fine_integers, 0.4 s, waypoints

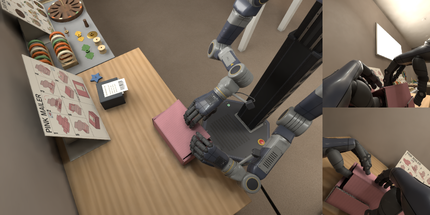R 463 20 113, 35 1 -94, 94 3 35, 67, tips 15 6 124, 21 88 125, 4 88 125, -12 88 122, -27 89 109. L 501 74 123, 6 -96 -28, -55 20 -81, 19, tips 11 -20 124, 21 -52 125, 4 -56 124, -12 -55 121, -29 -59 109. Base. Camera 728 247 832, -21 -44 -87, -87 50 -5
46311,2033,11342,19927,20667,3644,6744,1480,580,12440,2060,8809,12534,419,8840,12543,-1242,8849,12179,-2730,8916,10921,50112,7409,12321,7151,-21887,16688,1930,1061,-1970,12419,2091,-5217,12487,387,-5584,12407,-1196,-5486,12059,-2872,-5875,10943,0,0,0

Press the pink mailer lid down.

46303,2036,11257,19888,20641,3660,6737,1485,564,12439,2038,8708,12538,318,8728,12473,-1236,8825,12167,-2747,9043,10915,50112,7671,12263,7161,-21875,16640,3012,1803,-2110,12383,2088,-6540,12535,376,-6532,12484,-1197,-6690,12191,-2777,-6889,10952,46,29,-1
